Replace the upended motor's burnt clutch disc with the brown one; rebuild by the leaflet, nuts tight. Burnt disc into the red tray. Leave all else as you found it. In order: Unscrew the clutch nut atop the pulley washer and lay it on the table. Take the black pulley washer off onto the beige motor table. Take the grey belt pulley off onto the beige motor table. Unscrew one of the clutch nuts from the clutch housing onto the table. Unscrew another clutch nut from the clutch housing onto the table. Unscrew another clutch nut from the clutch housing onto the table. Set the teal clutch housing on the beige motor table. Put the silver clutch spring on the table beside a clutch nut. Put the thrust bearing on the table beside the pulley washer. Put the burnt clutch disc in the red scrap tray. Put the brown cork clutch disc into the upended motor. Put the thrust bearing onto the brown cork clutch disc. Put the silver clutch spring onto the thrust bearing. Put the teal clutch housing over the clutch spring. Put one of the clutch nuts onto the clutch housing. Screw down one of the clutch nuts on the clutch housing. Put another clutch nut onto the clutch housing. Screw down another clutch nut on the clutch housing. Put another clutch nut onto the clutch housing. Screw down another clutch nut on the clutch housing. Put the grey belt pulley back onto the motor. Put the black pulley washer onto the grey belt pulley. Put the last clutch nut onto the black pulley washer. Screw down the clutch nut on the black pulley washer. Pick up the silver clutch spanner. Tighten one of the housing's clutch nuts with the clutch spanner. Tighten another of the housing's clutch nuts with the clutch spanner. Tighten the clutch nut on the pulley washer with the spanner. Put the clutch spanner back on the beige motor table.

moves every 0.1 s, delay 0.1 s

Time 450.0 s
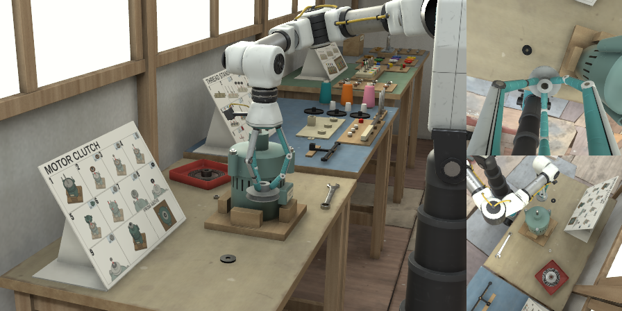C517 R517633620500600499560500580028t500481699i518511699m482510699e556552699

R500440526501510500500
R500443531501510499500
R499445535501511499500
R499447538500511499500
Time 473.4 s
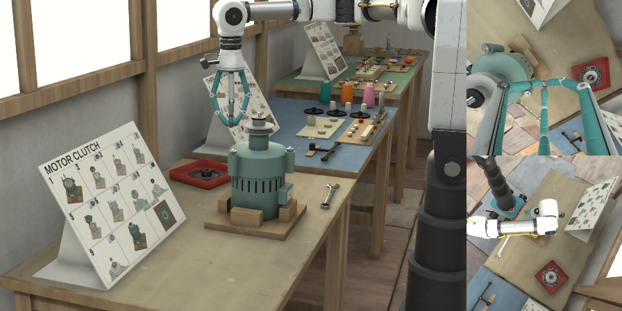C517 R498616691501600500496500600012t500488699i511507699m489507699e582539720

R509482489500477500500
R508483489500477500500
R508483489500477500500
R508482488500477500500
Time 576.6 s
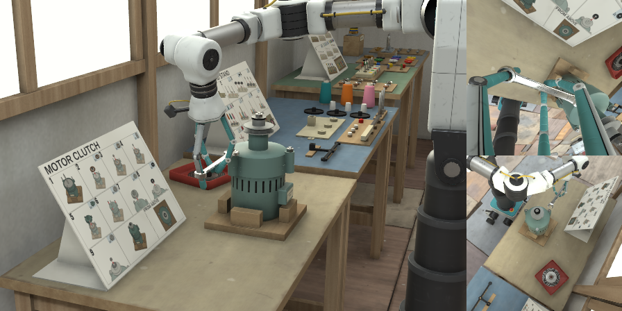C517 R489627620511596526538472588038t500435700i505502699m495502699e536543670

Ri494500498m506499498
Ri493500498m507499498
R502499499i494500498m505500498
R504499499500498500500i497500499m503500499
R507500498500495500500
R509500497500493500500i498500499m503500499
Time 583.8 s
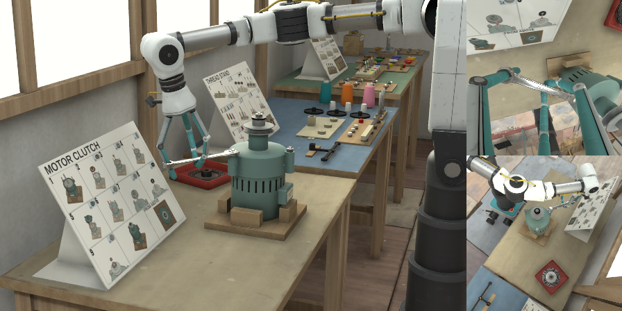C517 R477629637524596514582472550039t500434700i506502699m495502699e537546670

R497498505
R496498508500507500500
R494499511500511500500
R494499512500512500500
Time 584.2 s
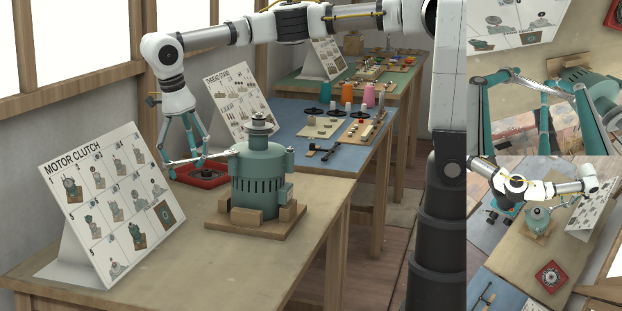C517 R477629637524596514583472549038t500435700i506502699m495502699e537546670

R494499512501511500500
R496498509501508500500
hold
hold
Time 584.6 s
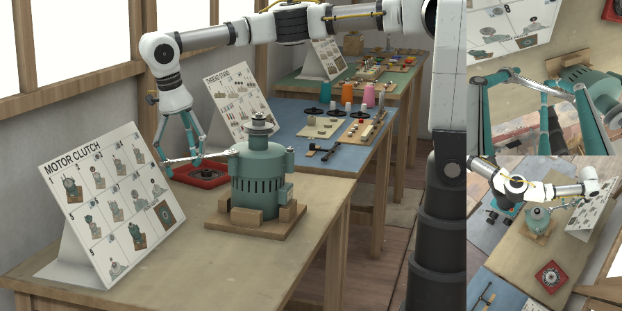C517 R475629639525596511587472541038t500435700i506502699m495502699e537546670

R497499508501507500500
R496499512501511500500
R495499513500512500500
R496499512500511500500
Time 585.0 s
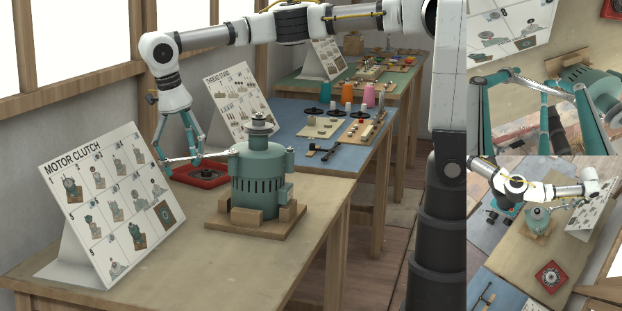C517 R475629640526596510589472537038t500435700i506502699m495502699e537546670

R497499510
hold
hold
hold
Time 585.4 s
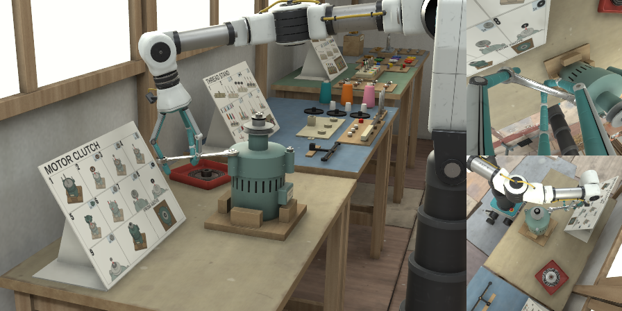C517 R474629642526596508591473531038t500435700i506502699m495502699e537547671

R498499509501507499500
R497499513501511499500
R497499514501512500500
R497499513500511500500
hold
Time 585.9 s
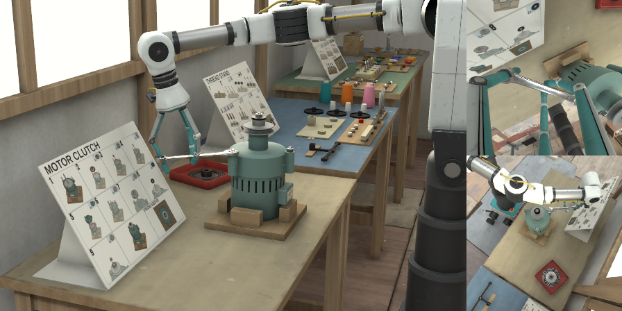C517 R473629643527596507592472526038t500435700i506502699m495502699e537547671

R499499508
Rm503499499
R500499507501504500500
Rm504500498
Rm504501498
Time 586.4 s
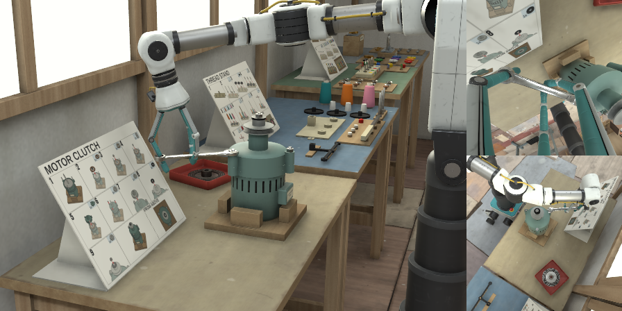C517 R473629645527596505594472522039t500435700i506502699m495502699e537547671

Rm505501498
R499499510501508500500m507501498
R498499513500511500500
R498499515500512499500
R498499514500511499500
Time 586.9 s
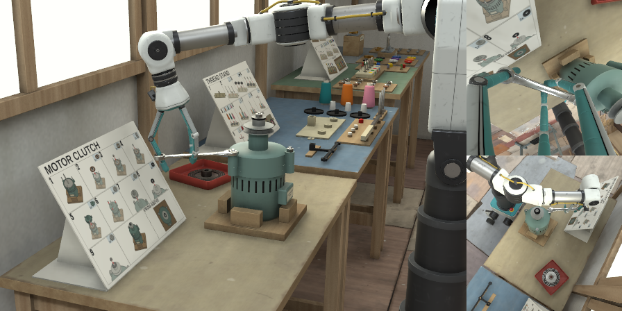C517 R473629646527596505594473518039t500435700i506502699m495503699e538547672

hold
R500499508501506500500
hold
hold
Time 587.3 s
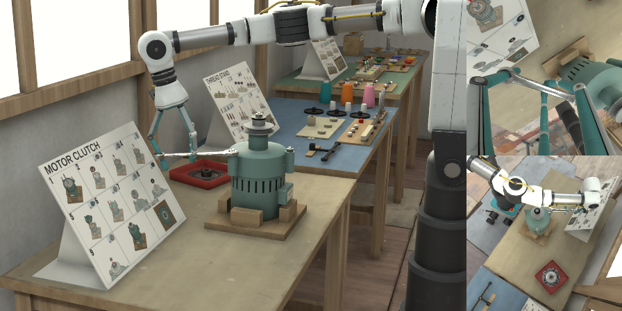C517 R472629647528596503595472512038t500435700i506502699m495503699e538547672

hold
R500499510500507499500
R500498514500511499500
R500499516500512500500
R500499515501511500500i495499498m502499499
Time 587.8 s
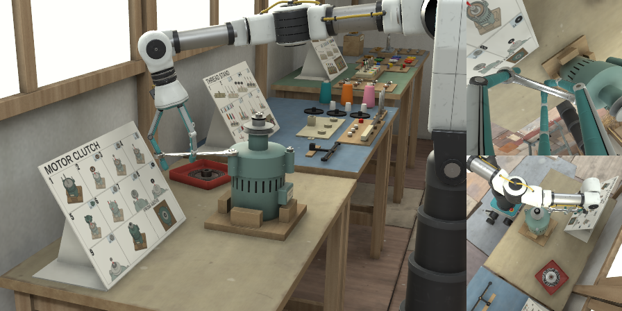C517 R472629648528596501596472509038t500435700i506502699m495503699e538547672

Ri493499498
Ri495499498
Ri494499498m503500499
Ri493499498
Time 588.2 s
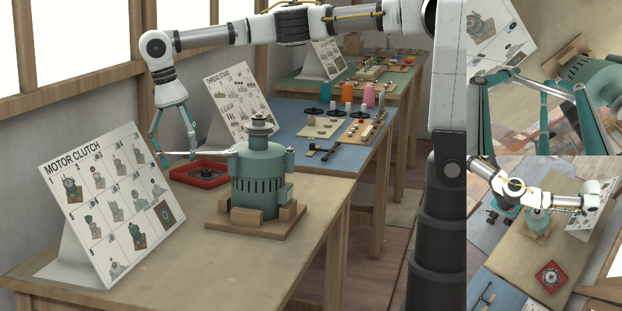C517 R472629650528596500596472503038t500435700i505502699m494502699e538547673

Ri492500498
R501499507500504499500
R501499501500498499500
R501499495500493500500
R500499493501493500500i495500499
R498498492500495500500
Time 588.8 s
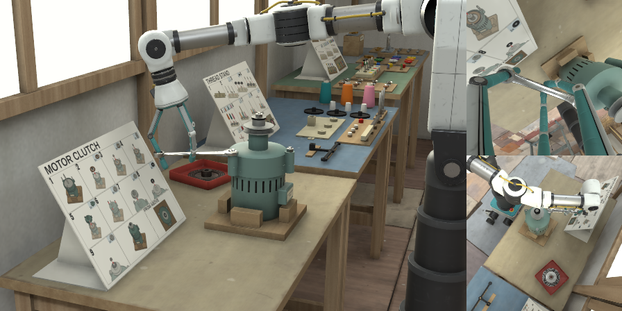C517 R472629649528596502596472509039t500434700i503503699m493502699e538547673

R495498492i495499498
R491498491500499500500
R488497491
R487496492
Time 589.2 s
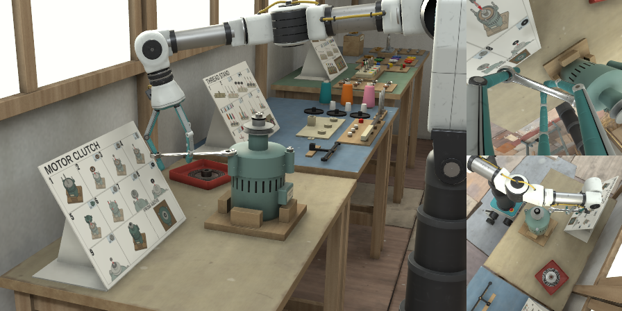C517 R470629647528596503595472513039t500434700i504502699m493502699e536547669

R491496494
hold
hold
hold
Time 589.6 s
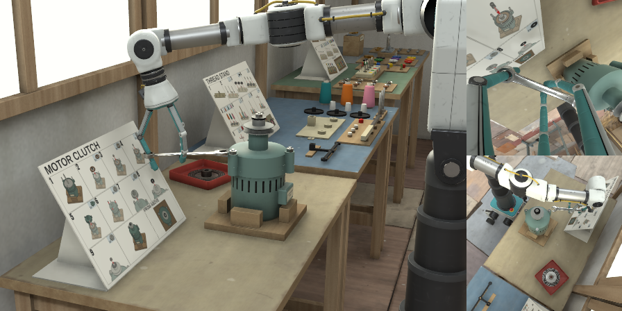C517 R466628645528596503595472513039t500434700i503502699m493502699e534546661

hold
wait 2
R502498499
hold
hold
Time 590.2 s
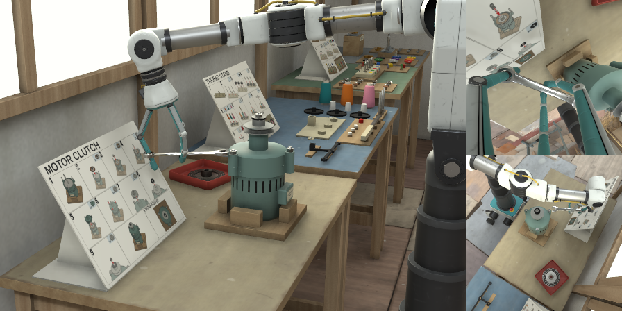C517 R466628646528596503595472513039t500434700i503502699m493502699e534546662

hold
R502491498
R502484497500498500500
R503482493500495500500
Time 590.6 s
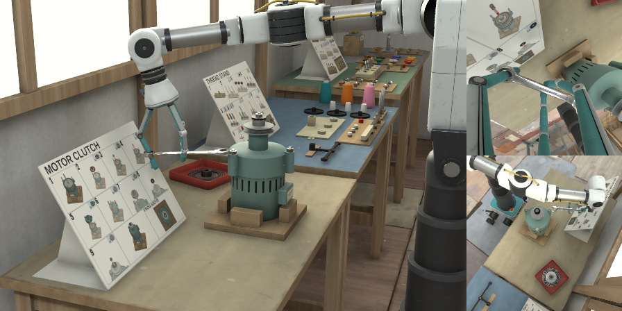C517 R466627646528596503595472513039t500434700i503502699m493502699e534546662

R506487488500491500500
R509493482500486499500
R511496479500482499500
R512498476500479499500
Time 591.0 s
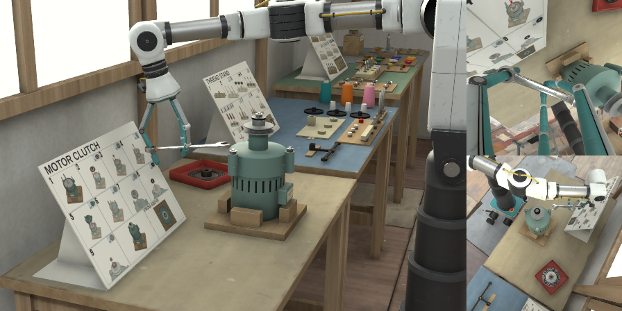C517 R468623642527596506593472525039t500434700i503502699m493502699e534544663

R514498476500478500500
R515499476500478500500
R516499478500479500500
R518499478500479500500
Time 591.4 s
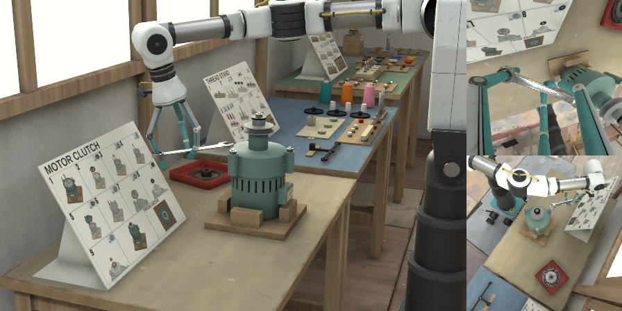C517 R472622635525596513584472546039t500434700i503502699m493502699e534543664

R519498479500479500500
R520498480500478500500
R521499481500478499500
R522499481500478499500
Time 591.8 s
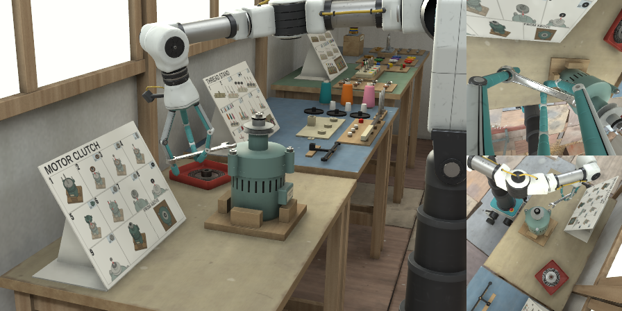C517 R478622628520596520567472569039t500434700i503502699m493502699e535542667

R522500482500479499500
R521502485500480500500
R520505487500482500500
R517510490500486500500
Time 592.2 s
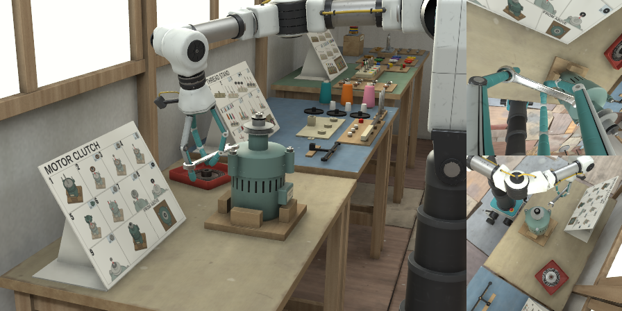C517 R485623622514596524547472584039t500434700i503502699m493502699e536541669

R513513492500490499500
R508510496500494499500
R503505498
hold
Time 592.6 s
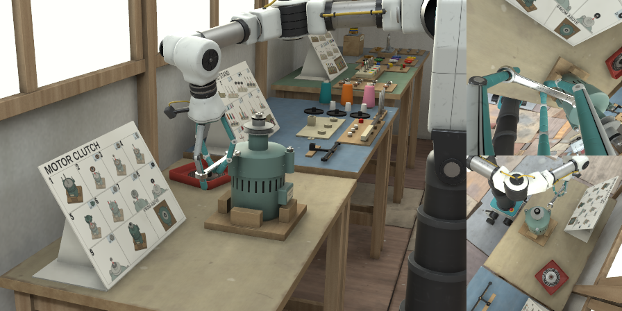C517 R489627620512596526537472589039t500434700i503502699m493502699e536543670

hold
R501499498
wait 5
R504500498500496500500
R509501497500492500500
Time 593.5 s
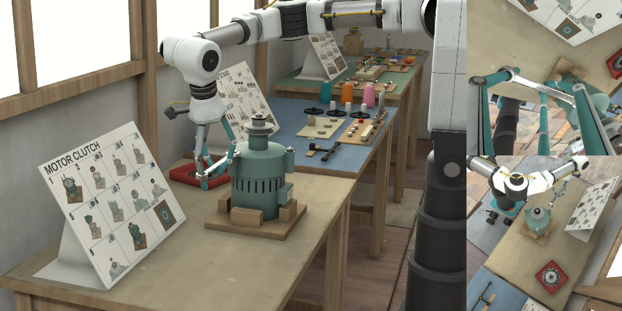C517 R489627620512596526536472589039t500434700i503502699m493502699e536543670

R512502496500490500500
R512502497500490499500
R510501499500492499500
R507500502500494499500
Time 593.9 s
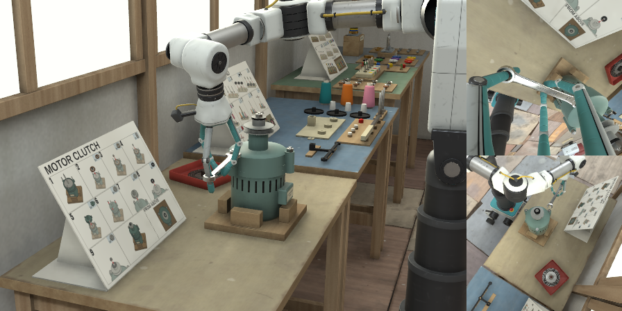C517 R492628619509596526527472592039t500434700i503502699m493502699e537543671

R504500504
R502499504
R501499503
R500499502
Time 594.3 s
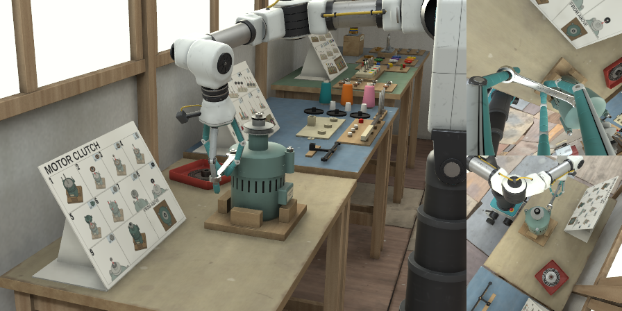C517 R494629621508596527522472594039t500434700i503502699m493502699e538543673

R498499501
R497499501
R495499501500501500500
R494499501500502500500
